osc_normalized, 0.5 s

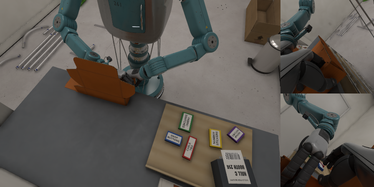R 478 140 862, 19 60 -78, 14 77 62, 27, tips 15 27 124, 21 69 125, 4 70 126. L 414 127 803, 8 -9 -99, -3 99 -10, 16, tips 18 -32 125, 21 -62 125, 5 -63 124. Base. Camera 855 351 1499, -49 -20 -85, -34 94 -3

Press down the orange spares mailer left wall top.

[0.000, 0.000, 0.000, 0.000, 0.000, 0.000, -0.16, 0.018, 0.036, 0.003, 0.000, 0.000, 0.000, 0.000, 0.000, 0.000, 0.000, 0.000, 0.000, 0.000, 0.000, 0.000, 0.53, -0.008, 0.001, 0.000, 0.000, 0.000, 0.000, 0.000, 0.000, 0.000, 0.000, 0.000, 0.000]
